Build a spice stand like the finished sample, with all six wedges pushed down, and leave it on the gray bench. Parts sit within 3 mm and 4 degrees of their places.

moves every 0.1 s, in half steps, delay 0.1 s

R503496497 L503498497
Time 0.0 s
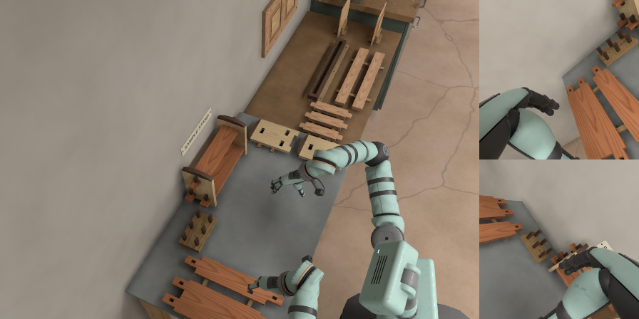C553 R536811448500600500402500519080t513490603i518589604m503590605e614802481 L517816365500600500598500481081t513510603i518411604m503410605e533779286

B500497499
B501490497
B503481493
B504472490
B504462487
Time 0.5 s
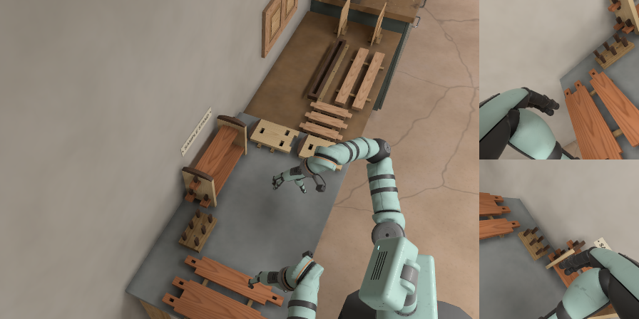C553 R538810454500600500402500520080t513490603i518589604m503590605e615802485 L517816371500600500598500480081t513510603i518411604m503410605e533779291

B505454484
B506447482
B507442480
L502496501 B507438478
B507435477
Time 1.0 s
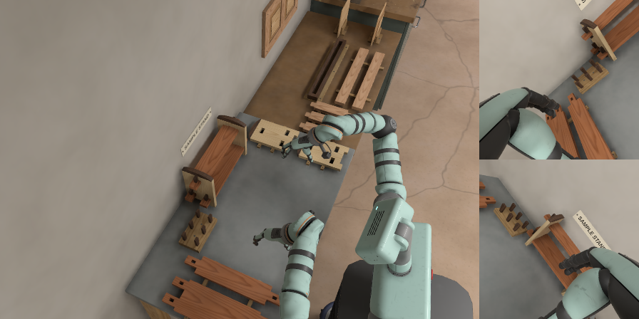C553 R548811489500600500404500527080t513490603i518589604m503590605e627802512 L522816408500600500596500473081t513510603i518411604m503410605e532779324

B507432477
B507432477
B507433477
B507436477
B507440479
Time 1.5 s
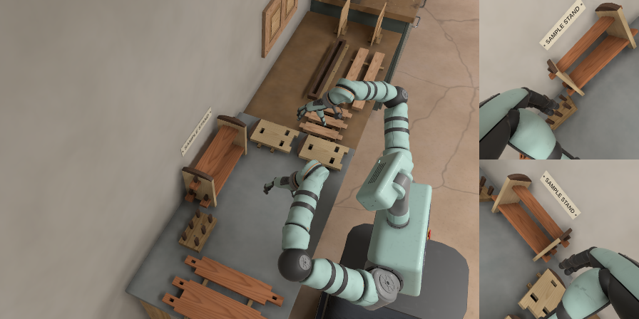C553 R565811534500600499406500535080t513490603i518589604m503590605e645802548 L532816455500600500594500465081t513510603i518411604m503410605e535779369

B507446481
B506452483
B505460486
B504468489
B502477492
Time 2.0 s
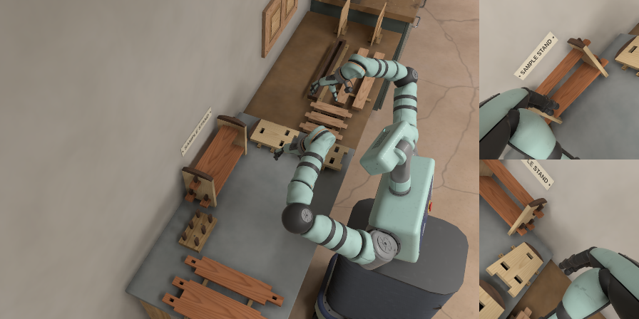C553 R580811564500600499409500541080t513490603i518589604m503590605e661802576 L542816488500600499591500459081t513510603i518411604m503410605e539779404

B501486495
hold
hold
hold
hold
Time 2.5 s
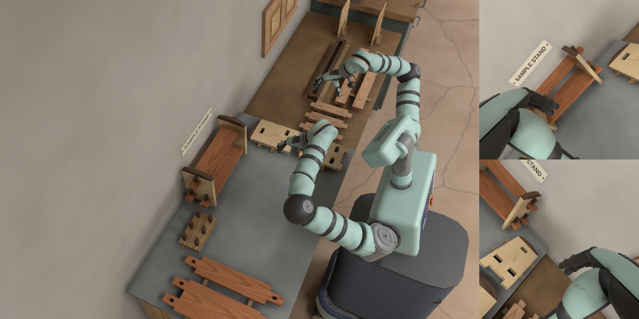C553 R583811569500600500409500542080t513490603i518589604m503590605e666802582 L544816493500600500591500458081t513510603i518411604m503410605e540779412

hold
hold
hold
hold
hold
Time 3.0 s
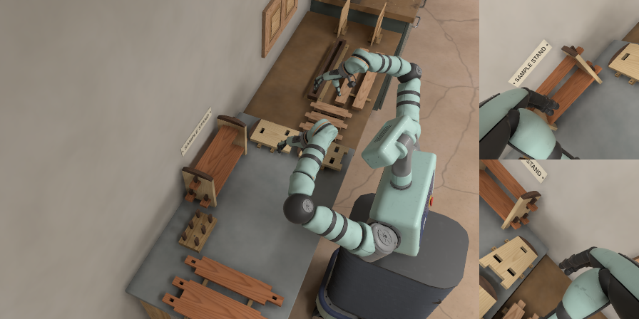C553 R583811570500600500409500542080t513490603i518589604m503590605e666802582 L544816494500600500591500458081t513510603i518411604m503410605e540779413

Lm500502500
Li498500500m500517498
Li496500500m500540486
Li496500500m501548466
Li497500500m502536461
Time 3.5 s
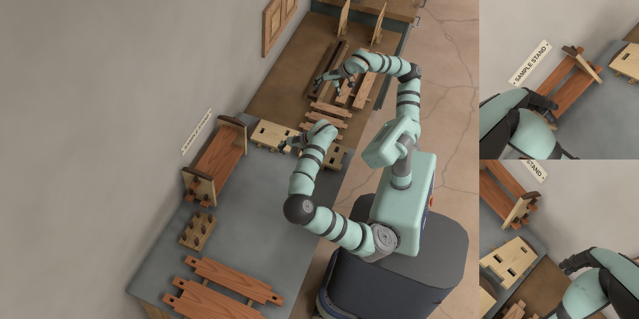C553 R583811570500600500409500542080t513490603i518589604m503590605e666802582 L544816494500600500591500458069t513510603i515411604m504448593e540779413

Lm502516470
hold
hold
hold
R500498497 Lm500500499
R495500493493500502500
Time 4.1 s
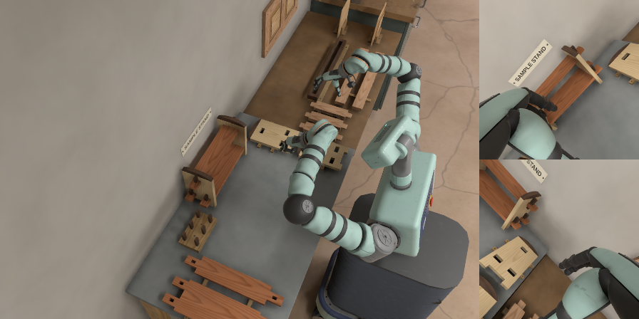C553 R583811569500600500409500542080t513490603i518589604m503590605e666802582 L544816494500600500591500458061t513510603i513411604m505463563e540779413

R487502484486502504500
R476504476478504508500e486506504
R467506468467504512500e483508505
R457506460456506513500e479512506
R449504451444510512500e475514508
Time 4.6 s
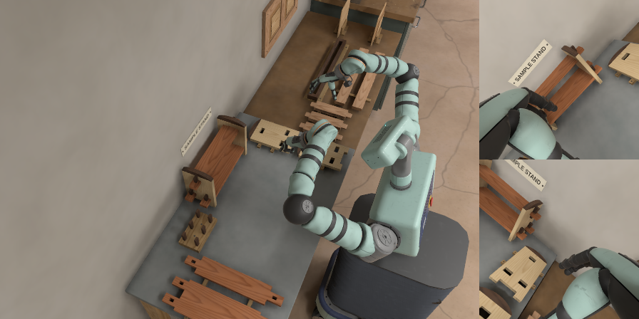C553 R577813565494598483410503544080t513490603i518589604m503590605e664803583 L544816494500600500591500458061t513511603i513411604m505463562e540779413

R443500443432514512500e468514508
R437492438419520511500e470520509
R434482439407526507500e470524509
R430472443395530503500e465526508
R423462456382534497500e459528506
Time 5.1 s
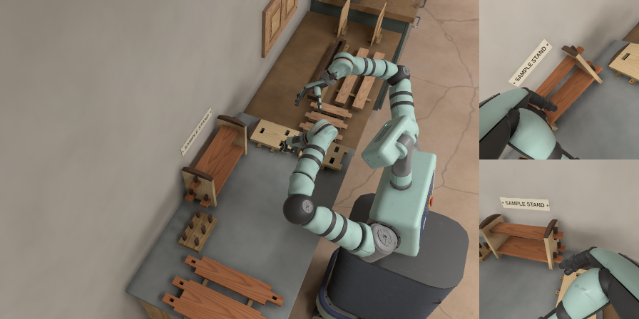C553 R560811548478565427417527549080t513490603i518589604m503590605e656807585 L544816494500600500591500458061t513511603i513411604m505463562e540779413

R418454475368540488500e459528506
R412456501357544480500e458532504
R406460530348544472500e452536502
R403466556339544470500e446542500
R407470574334542474500e446544497
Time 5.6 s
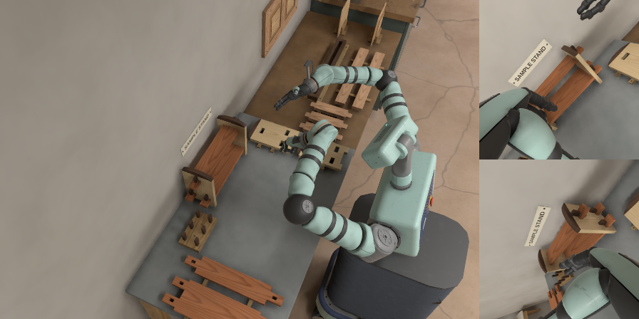C553 R536797545447462424438578504080t513490603i518589604m503590605e645815586 L544817494500600500591500458061t513511603i513411604m505463562e540779413

R416486584337540479500
R427510587341538480500
R438548583347538476500e439556484
R448592571353540469500e442558479
R461626551358538460500e445552476
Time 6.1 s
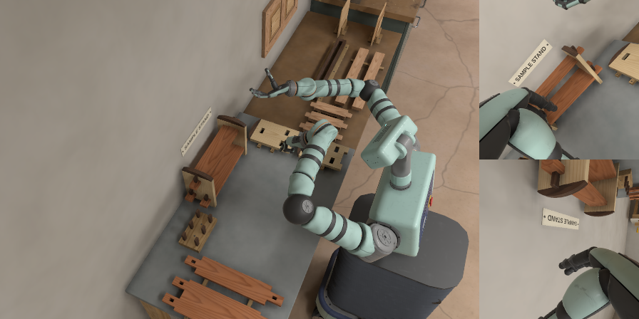C553 R513798572426446540439531428080t513490603i518589604m503590605e631828584 L544816494500600500591500458061t513511603i513411604m505463562e541779413

R476638532362538458500e451536478
R492626517367540457500e455512479
R505598507378544463500e461486484
R517566501391548469500e469470488
R525546497406550473500e475470490
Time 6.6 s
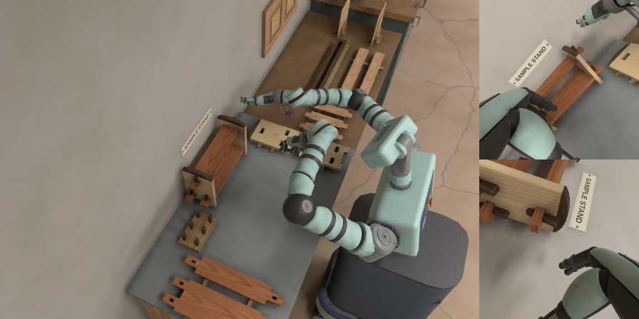C553 R508835583450553568414474457080t513490603i518589604m503590605e619834579 L544816494500600500591500458061t513511603i513411604m505463562e541779413

R526528493419550476500e478466490
R527518489431548480500e479468491
R526510487443544482500e482472491
R524504486451538484500e483478492
R521500486462532487500e486482491
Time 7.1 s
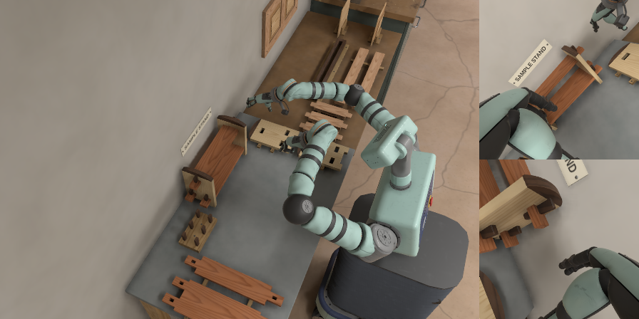C553 R516845580488596524403483518080t513490603i518589604m503590605e615825577 L544816494500600500591500458061t513511603i513411604m505463562e541779413

R517496488472526490500e488486493
R513494490481520492500
R509496495488514493500
hold
R501496496
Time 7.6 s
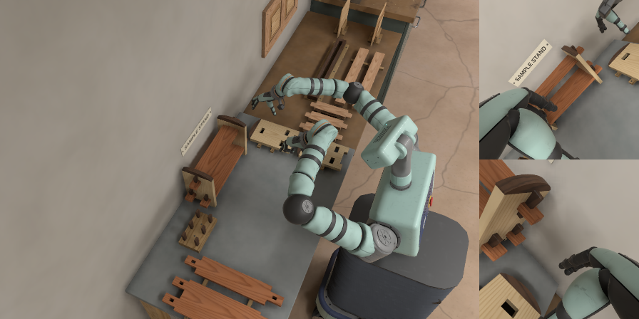C553 R520846577500600501409500542080t513490603i518589604m503590605e613821576 L544816494500600500591500458061t513511603i513411604m505463562e541779413

hold
R503496497499500502500
hold
R498500499t500505501i500495501m500494500 L496500492502496501500t500495501i499505501
R493510502t500511501i500489501m500489500 L485504477502490501500t500489501i499510501
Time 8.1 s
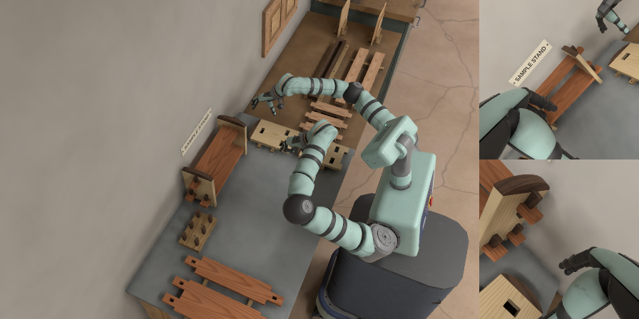C553 R520846577500600500409500542080t513490603i518589604m503590605e613821576 L544816494500600500591500458061t513511603i513411604m505463562e541779413

R486524504i500488501m500488500 L467512458506482502500t500488501i500512501
R479538506t500513500i500488500m500488500 L449520439507474503500t500487500i500513500
R475550508t500503500i500499500m500499500 L438526424510468503500t500488500i500511500
R477554507t500516500i500491500m500495500 L435526419510466503500i500509500m500500499
R481556505t500504500i500497500m500496500 L435528419509464505500t500497500i500502500m499500500
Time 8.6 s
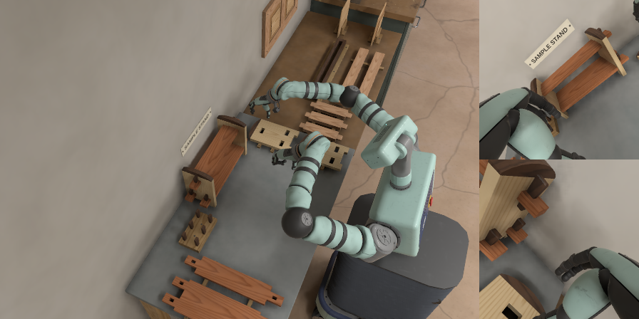C553 R516855579500600499409500542058t513504604i518574606m503575605e610826574 L533821482497600506597504476037t513495604i513428605m505463562e539781400

R486558504t500504500 L435528419509464505500t500494500i500506500
R492550504t500503500i500498500 L435528419509464505500t501483498i502517498m500500498
R496534502t501516498i500490499m500495499 L435528422509466505500t500498500i500503500m501500500
R500518500t500502500i500499500m500499500 L435530422509466505500t500504500i500495500
Rt500495500m500499500 L435530422509464505500i499490501
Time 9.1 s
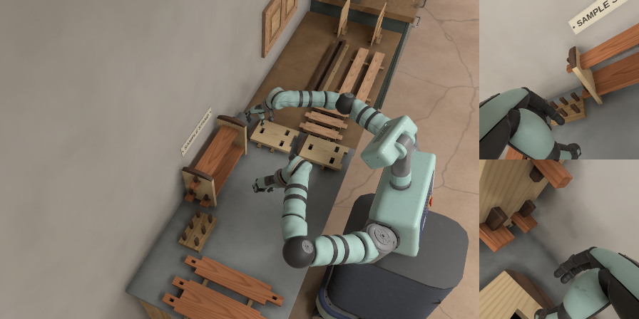C553 R511869580500600500409500542044t513513605i518568606m504571605e607833572 L514830460491599514599508510016t513481604i514442605m505463561e539788381

Ri500505500 L434530423510464503500m500500501
L434532423510464503500
L434532423511464506500
L435532424511464506500
L435532424509464505500
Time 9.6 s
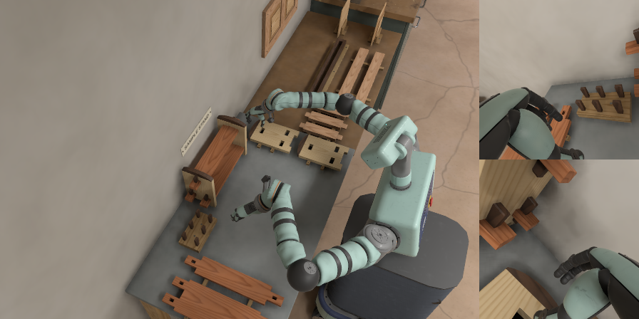C553 R511870580500600500409500542048t513509605i518570605m504570605e607833572 L494839439482597519590508543030t513490604i513432606m506463562e542796368

L434534426509466505500
L433534427509466505500
L434536429509464505500
R503498500 L434538429511464506500
L433538430511464506500
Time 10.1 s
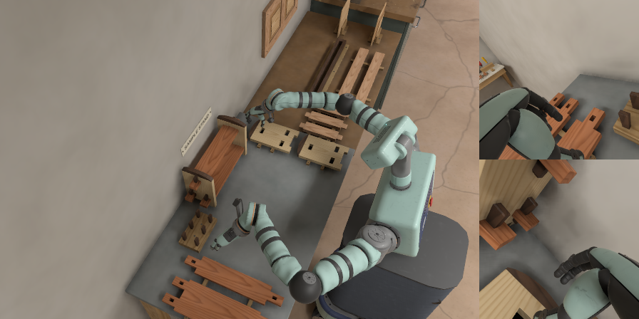C553 R511870580500600500409500542049t513508605i518570605m504570605e607833572 L473851417471594520568505573030t513490604i513432606m506463562e543803363

L433540433509466505500
L433544436509470505500
L434550442506476505500
L435554450505482504500
L445550463503490503500
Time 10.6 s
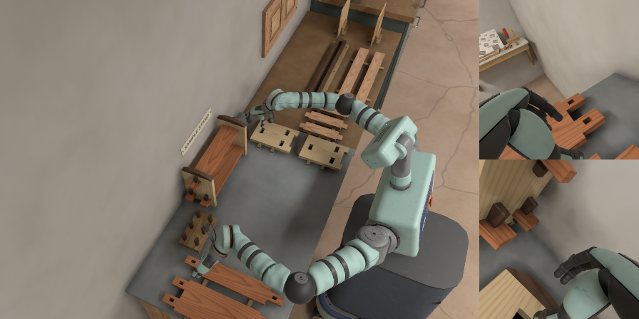C553 R511870580500600500409500542049t513508605i518570605m504570605e607833572 L456862400464591519546500589030t513490604i513432606m506463562e540809365

L461538479
L479522491
hold
hold
L503496503
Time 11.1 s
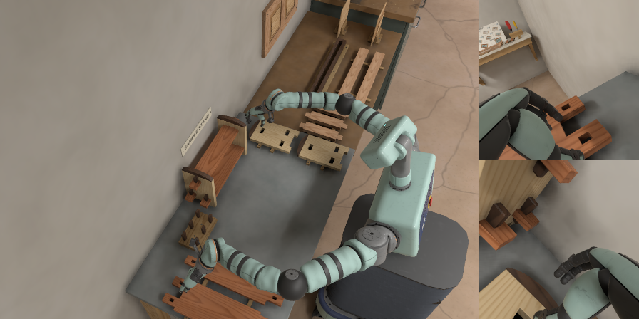C553 R511870580500600500409500542049t513508605i518570605m504570605e607833572 L446872394462591518542500591030t513490604i513432606m506463562e536815370

hold
hold
R503496500
R506494499 L505492504
hold
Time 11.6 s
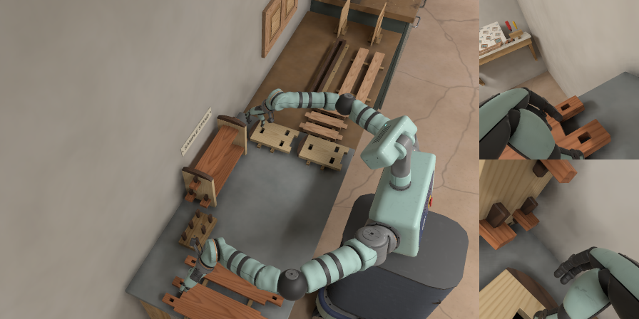C553 R511870580500600500409500542049t513508605i518570605m504570605e607833572 L446872394462591518542500591030t513490604i513432606m506463562e536815370

L504494501
R503496500
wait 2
R503502500 L502502501
R503512500 L499508502
R502524501 L495520503
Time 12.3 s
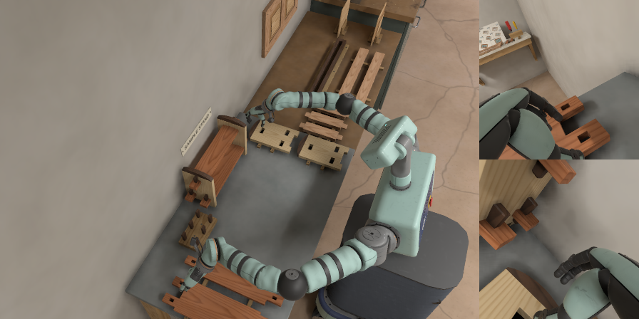C553 R512870580500600500409500542049t513508605i518570605m504570605e607833572 L446872394462591518542500591030t513490604i513432606m506463562e536815370

R503532503 L491528505
R503532503 L491528505
R503526500 L492524507
R503518500 L496516502e489512520
R503510500 L499508502e492506517
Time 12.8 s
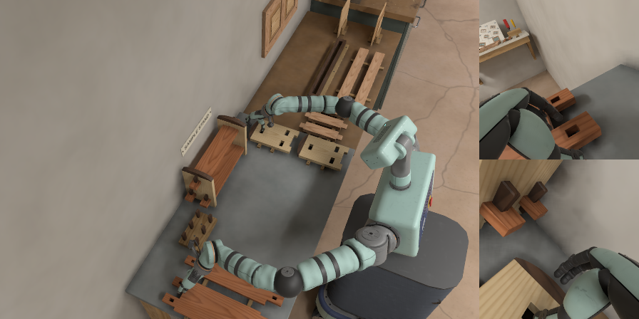C553 R511879581500600500409500542049t513508605i518570605m504570605e608838572 L443880396462591518542500591030t513490604i513432606m506463562e533819374

hold
R504498498
Rt500503500i500498500m500498500 Lt500498500i500501500
Rt500506500i500495500m500495500 Lt500494500i500505500
Ri500495500
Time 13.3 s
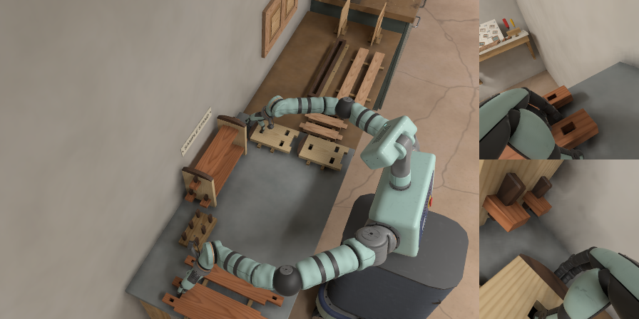C553 R511880580500600500409500542048t513509605i518570605m504570605e608838572 L443881396462591518542500591030t513490604i513432606m506463562e533819375

Rt500505500i500495500m500495500 Li500505500
Rt500499500i500495500m500495500 Lt500496500i500505500
Rt500510498i500494499m500497499 Lt500496500i500506500
Rt502524494i500486497m500493498 Lt500496500i500506500
Rt503537488i499479494m500490497 Lt500496500i500506500
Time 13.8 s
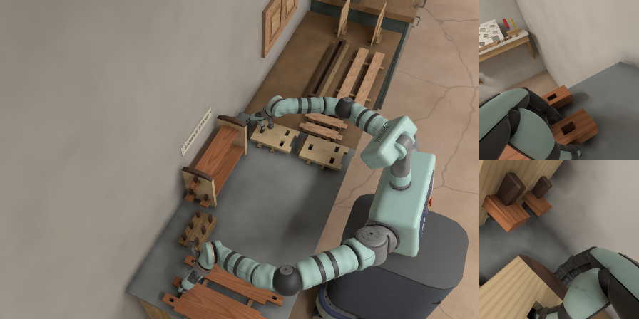C553 R511880580500600500409500542040t513511605i518564605m504564605e608838572 L443881396462591518542500591019t513483605i513439606m506463562e533819375

Rt503536488i499478494m500489497 Lt500491498i501510497m500500499
Rt503536487i499476493m500487496 Lt501478494i503523492m500500497
Lt503466486i505533484
R503488500t504536487 L504488501t504465485i506533484m500500497
R504480501 L504478501t504465485i506534484m500500497
R504466501500500503500 L506462499
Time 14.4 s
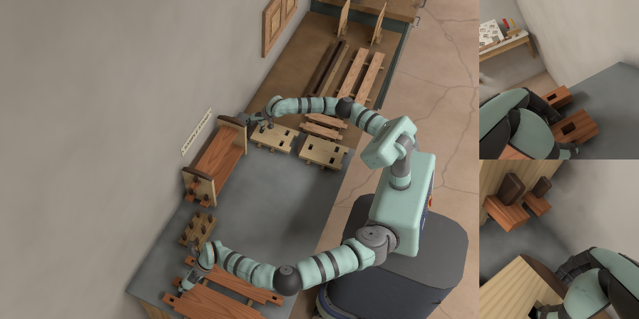C553 R511880580500600500409500542037t513514604i517564605m503564605e608838572 L443881396462591518542500591015t513480604i513443605m506463560e533819374

R507452501501500506500 L510446498i506534483m500500497
R512442502504500514500e517480514 L514430496
R515440504505500522500e531484522 L518416494
R517440501505500529500e540492524 L526404490m500500498
R518444497505498532500 L533398488
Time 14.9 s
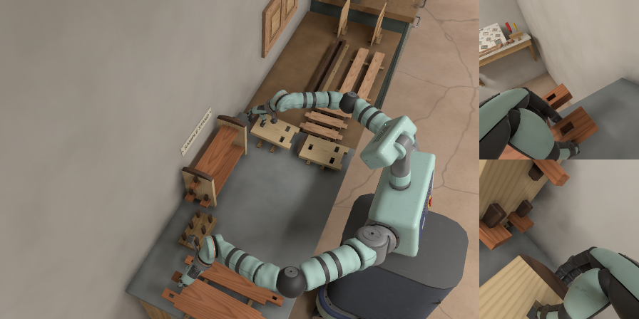C553 R512868581489599503410489542037t513514604i517564605m503564605e613834576 L445866395462591518542500591015t513480604i513442605m506463556e536812370

R516444490506494533500 L540396489500502500500
R517448483505492532500 L546400491498504499500m500499498
R515448479504490534500 L555408498498508499500
R513450474502486532500 L564416510500516500500
R512454469503484531500 L573422521500522500500
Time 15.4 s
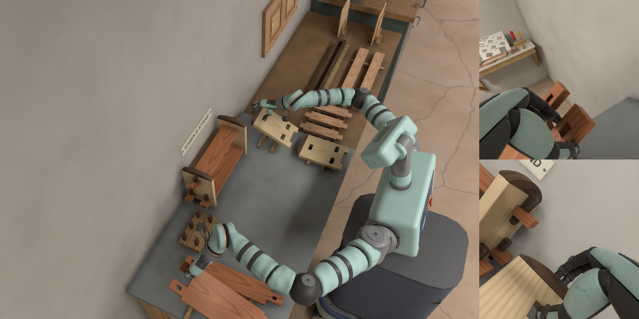C553 R515853578458590507417458536037t513514604i517564605m503564605e626835582 L456840393462591519545500589015t513480604i513442605m506463553e545803361

R512458466503482528500 L579426523500526500500
R512462463501478527500 L585432520500528497500
R510466462501476527500 L588434512500530497500
R510470459500476526500 L590436500501530498500
R510474459501474524500 L590438490500530500500
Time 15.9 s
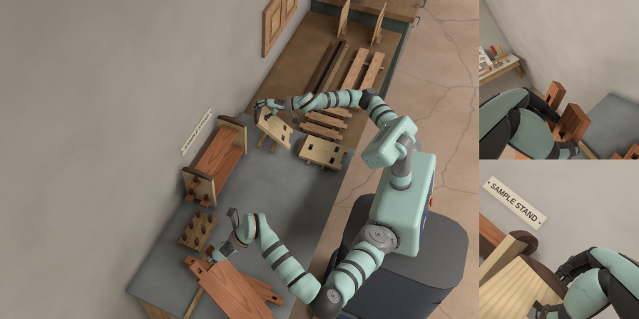C553 R516842568434575499426435520037t513514604i517563605m503564605e633838584 L477822397468591527565501576015t513480604i512442605m506462553e558799349

R508476458501472524500 L590440480498532499500
R510478459500472523500 L591444470500534497500
R510478459500474523500 L587448460501534498500e566524463
R510478459500474523500 L583452449501534498500e563534466
R510482462497472523500 L576458435500534497500e558538473
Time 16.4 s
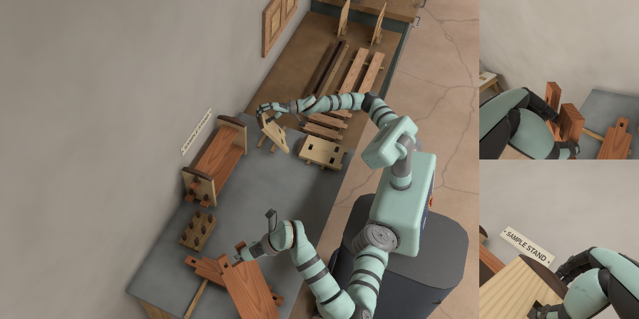C553 R518836556421558481441420502037t513514604i517563605m503564605e636843583 L501807391477590536585501553015t513480604i512442605m506462553e576802338

R512484463495472522500 L569462424498534499500e554540477
R512484463495472522500 L560466420500534500500e544536484
R512482463495472522500 L548466418500532500500e529526490
R513486464494472521500 L533454431498526499500
R515490466492470519500 L519440454498518499500
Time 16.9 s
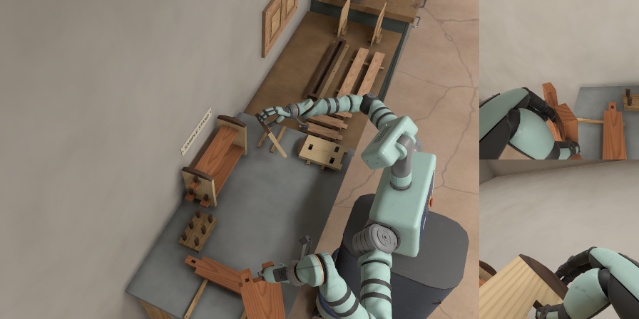C553 R520831545418539458460409492037t513514604i517563605m503564605e635844583 L518798371489590541597501525015t514480604i512442605m506462553e591812332

R514492467491468518500 L505438491500514500500
R515494469492468517500t502537486m501488497 L489446527500512500500
R516498467493468515500 L476464555499516502500
R518502468493468512500 L469480573499520502500
R520506469493468512500 L467488579499522502500
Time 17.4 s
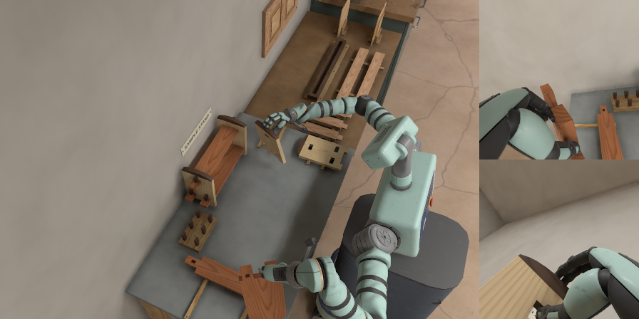C553 R523830535429523433479403489037t512514604i518563605m504564605e629845581 L517786371496591542600500509015t514480604i512442605m506462553e583805335

R520510469493466512500 L467492582500522500500
R520512472494466511500 L466494583502522501500
R519514474494468511500 L466494583502522501500
R516512480495474509500t505537487 L467494582500522503500
R511508486497482507500 L466496580500522503500
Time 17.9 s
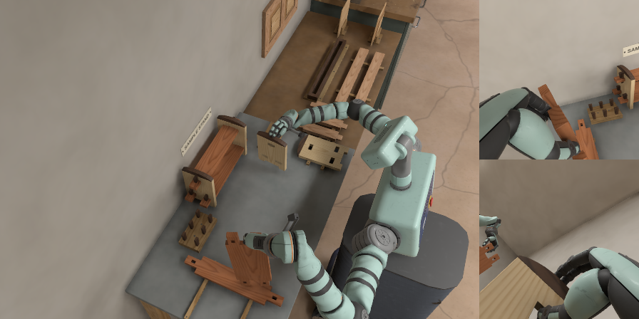C553 R528834526451511414493401491037t511514604i518563605m504564605e621848577 L507785394506591542599499488015t514480604i512442605m506462553e570798341

R508502493 L466496580502522501500
R506498499499498502500 L467498582502522501500t502466485
L469500580500522503500
L470502579500522503500e455482549
L475502562502518501500e466484542
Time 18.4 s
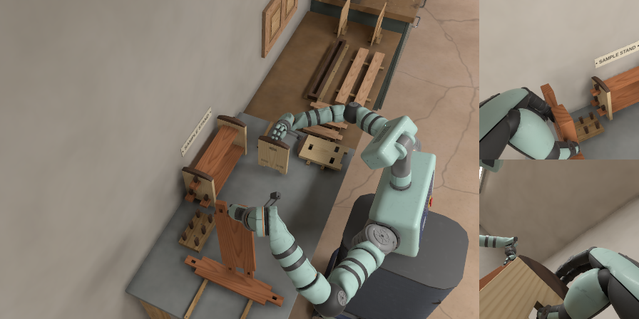C553 R530836524458508410497400493037t512514604i518563605m504564605e618849575 L497786416514591540594500467015t513480604i512442605m506462553e557793353

Rt506537486 L484500541502512501500
R504494498 L496498520
L503496505
L504494498
hold
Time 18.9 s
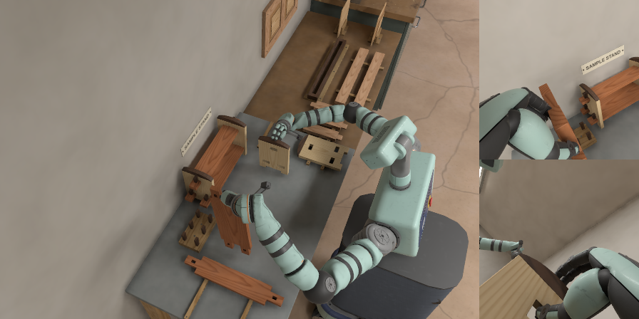C553 R529835524458508410497400493037t514514605i518563605m504564605e618849575 L493788426518591538591500458015t513480604i512442605m506462553e552791359

hold
R504498501 L502502504
R504500501502500501500 L499510507
R504504501 L497522510
R503506500502500501500 L497530516
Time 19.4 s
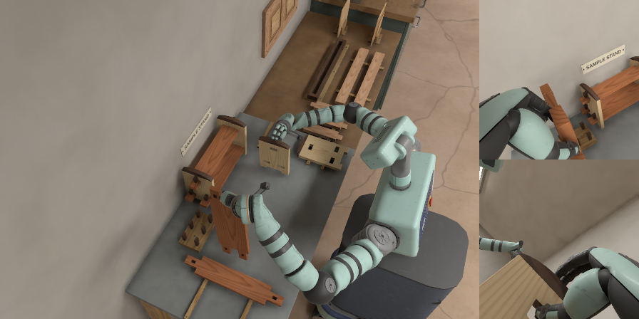C553 R530836524458508410497400492037t514514605i518563605m504564605e618850575 L492790427518591538591500458015t513480604i512442605m506462553e552792359

R503508500 L507526526
R504510501503500500500 L520514539
R504508501t502537486 L531508554
R504502501502500501500 L538506564
R504498501 L544508576
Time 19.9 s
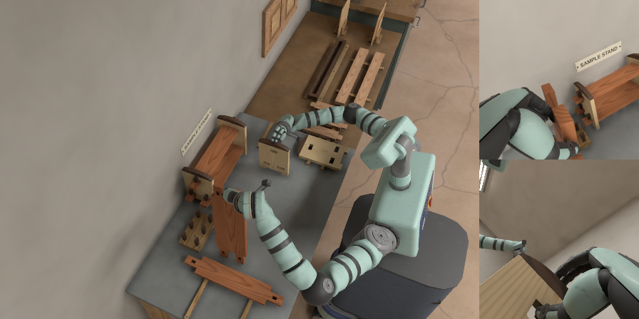C553 R529839524458510410497400491037t514514605i518563605m504564605e618850575 L495797436518591538591500458015t513480604i512442605m506462553e551793359

L547516585
L547524585
L547530585
L547536582e477492538
L544544579e477492541
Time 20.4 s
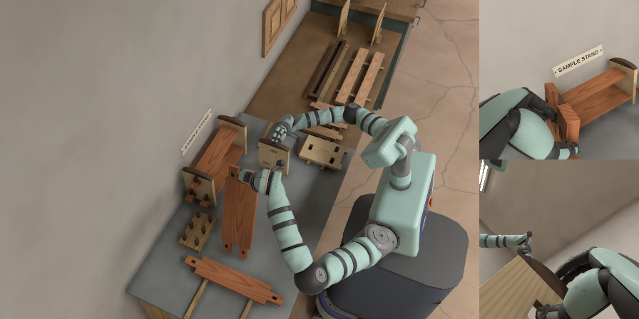C553 R530840524458510410497400490037t513514604i518563605m504564605e618851574 L507803458517591538591500459015t513480604i512442605m506462553e546791366

L542550575
L539556573
L536560570
L534564566
L532568562
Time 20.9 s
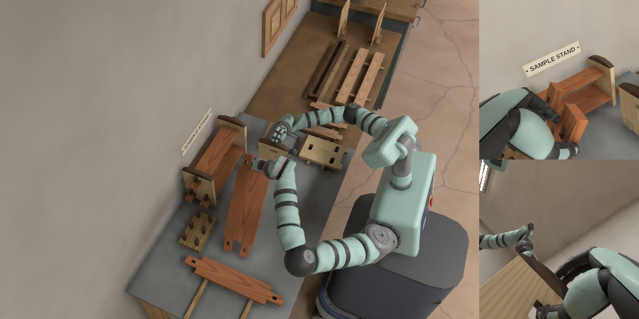C553 R530840524458510410497400490037t513514604i518564605m504564605e618850574 L518818479517591538591500458015t513480604i512442605m506462553e539790379

L531572561
L527578555
L525582549
L522584543e478534556
L520586539
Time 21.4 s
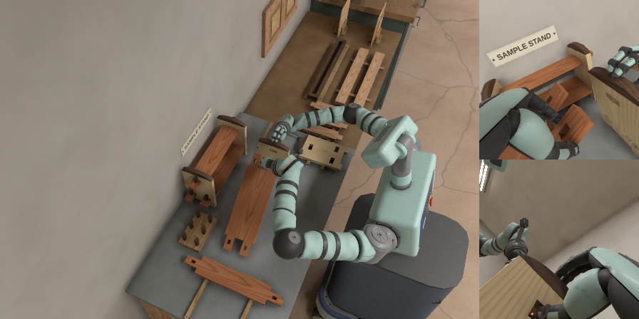C553 R530840524458510410497400490037t512514604i518564605m504564605e618850574 L526842497518591538591500458015t512480604i512442605m506462553e531798397

L516588534
L513588528
L511582522
L509574515
L506558512
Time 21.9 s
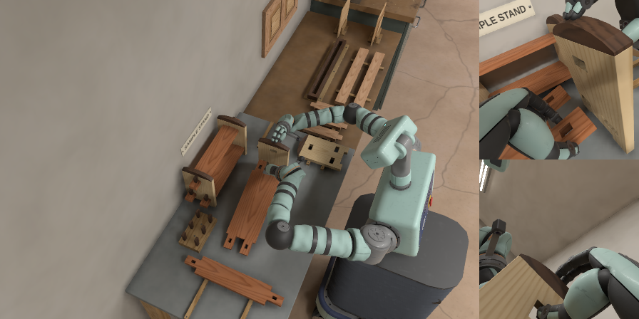C553 R530840525458510410497401490037t512515604i518564605m504565605e618850574 L530864505518591538591500458015t512480604i512442605m506462553e528809407

L504542511
L505522509
L507506508
hold
hold
